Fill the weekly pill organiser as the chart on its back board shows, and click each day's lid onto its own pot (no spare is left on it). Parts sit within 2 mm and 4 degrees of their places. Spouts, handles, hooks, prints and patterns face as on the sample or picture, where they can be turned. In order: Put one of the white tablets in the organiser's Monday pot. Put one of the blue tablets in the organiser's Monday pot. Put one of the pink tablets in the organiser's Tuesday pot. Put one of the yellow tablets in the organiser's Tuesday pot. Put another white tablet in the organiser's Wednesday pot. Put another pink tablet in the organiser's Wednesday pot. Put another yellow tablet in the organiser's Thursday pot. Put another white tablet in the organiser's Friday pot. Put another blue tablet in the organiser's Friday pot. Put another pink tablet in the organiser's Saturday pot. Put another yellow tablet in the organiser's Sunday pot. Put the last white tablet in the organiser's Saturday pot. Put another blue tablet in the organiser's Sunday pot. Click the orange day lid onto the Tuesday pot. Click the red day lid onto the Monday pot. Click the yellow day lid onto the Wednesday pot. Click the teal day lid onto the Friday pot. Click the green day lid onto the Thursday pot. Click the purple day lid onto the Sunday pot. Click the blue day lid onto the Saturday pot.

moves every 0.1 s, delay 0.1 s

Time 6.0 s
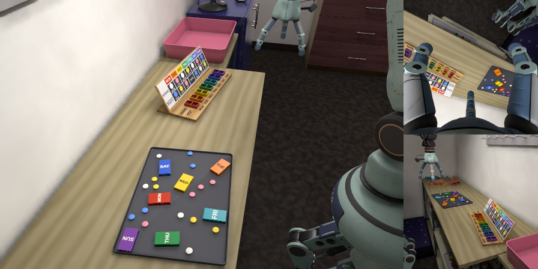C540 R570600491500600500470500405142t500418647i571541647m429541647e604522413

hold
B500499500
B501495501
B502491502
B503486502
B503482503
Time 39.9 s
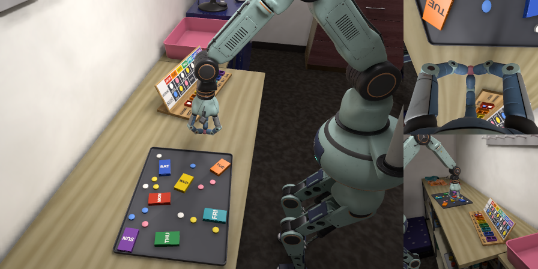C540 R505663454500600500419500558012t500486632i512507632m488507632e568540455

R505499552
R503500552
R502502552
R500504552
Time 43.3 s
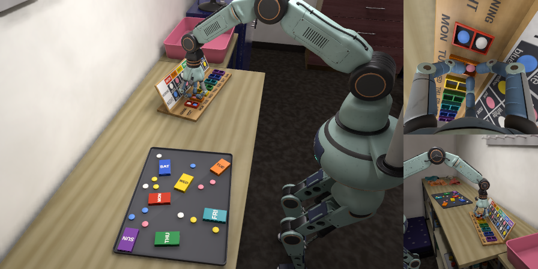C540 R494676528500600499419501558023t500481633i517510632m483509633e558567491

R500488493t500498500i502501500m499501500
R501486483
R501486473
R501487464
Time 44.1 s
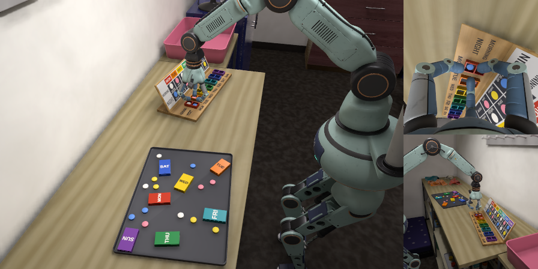C540 R495666505500600499419500558026t500479633i519511633m482511633e561554478

R501495446
R501496446
R501497445
R501499446
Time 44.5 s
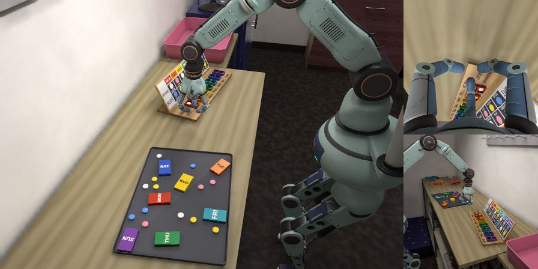C540 R495664481500600500419500558026t500479633i519511633m482511633e562548467

R501499446
R501499445
R501500446
R501501445
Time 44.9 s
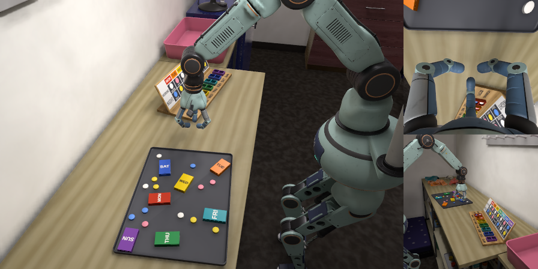C540 R495664458500600500419500558026t500479633i519511633m482511633e563546456

R501502445
R501502446
R501502447
R501503446
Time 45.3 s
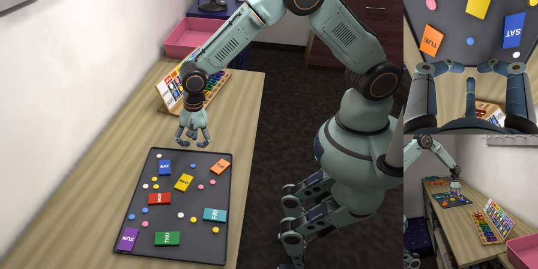C540 R496664433500600500419500558026t500479633i519511633m482511633e562547445

R501504445500499500500
R501505446
R501505446
R501506446
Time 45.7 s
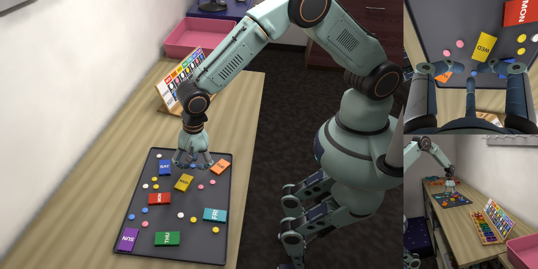C540 R496666409500600500418500558026t500479633i519511633m482511633e561551433

R500507447
R500509452
R501510457
R501510465
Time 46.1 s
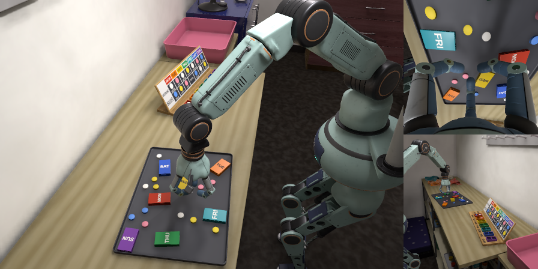C540 R496669387500600500418500558026t500479633i519511633m482511633e559558421

R500510473
R500510483
R500509491
R500505496
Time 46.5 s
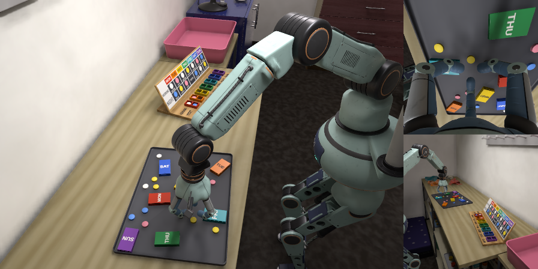C540 R496674374500600500418500558026t500479633i519511633m482511633e558565414

hold
hold
hold
R500507500
R499513501
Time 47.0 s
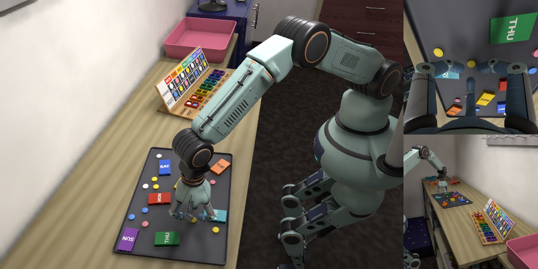C540 R496675373500600500418500558026t500479633i519511633m482511633e558566414

R499515501
R500512500
R500509500
R500506500
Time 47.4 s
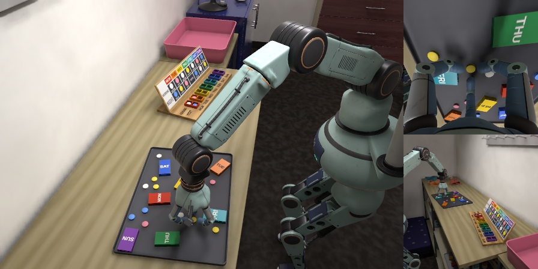C540 R496680373500600500418500558026t500479633i519511633m482511633e557569413

hold
hold
Rt500506500i496498500m504497500
hold
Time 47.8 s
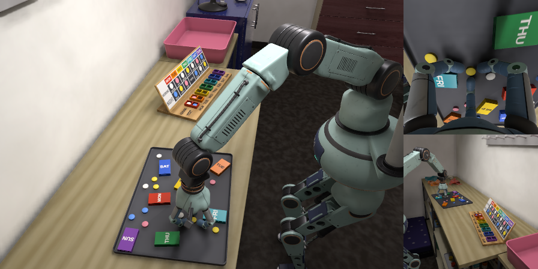C540 R496682373500600500418500558026t500479633i519511633m482511633e556570413

Ri496498500m504497500
Rt500504500i496498500m505498500
Rt500504500i496498500m505498500
Rt500504500i496498500m505498500
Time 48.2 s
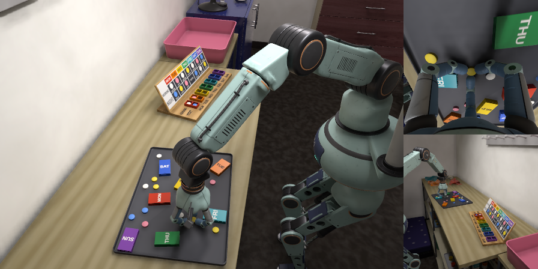C540 R496682373500600500418500558014t500486633i514508633m487507633e556570413

Rt500500499i498499499m502499499
Rt500502497i496497496m504497496
hold
R500497500m503498497
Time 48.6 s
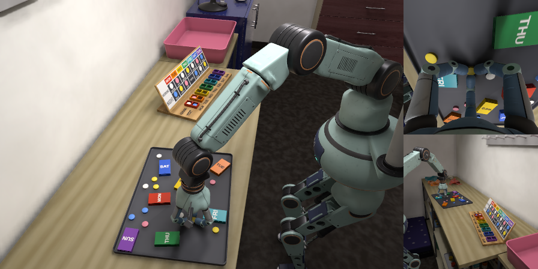C540 R496682373500600500418500558012t500486632i513507632m489507632e556570413

R501493502t500502499i497499498
R501488507
R501485513
R503483522
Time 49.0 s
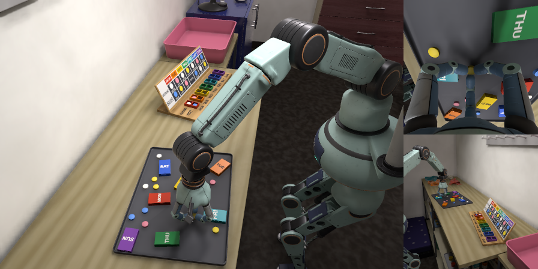C540 R496678375500600500418500558012t500486632i513507632m488506632e557567414

R504482532
R505483542
R506484549
R506487551
